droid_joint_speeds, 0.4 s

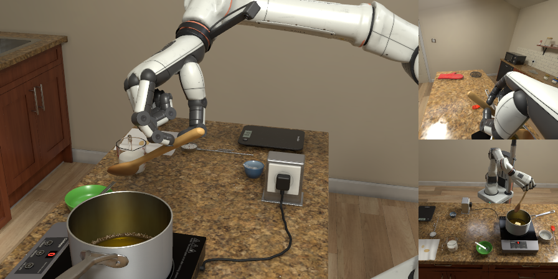R joints -51 15 69 23 92 -66, 247 577 370, -46 13 -88, -6 98 17, 2, tips 25 49 154, 26 79 157, 9 64 89, -15 61 79, -31 60 72. Torso joints 469. Camera -383 919 696, 77 -50 -40, -54 -84 2

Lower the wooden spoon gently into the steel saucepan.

[0.05, 0.14, 0.11, 0.11, -0.03, -0.23, 1.00, 0.000, 0.000, 0.000, 0.000, 0.000, 0.000, 0.000, 0.000, 0.000, 0.000, 0.000, 0.000, 0.000, 0.000, 0.000, 0.000]
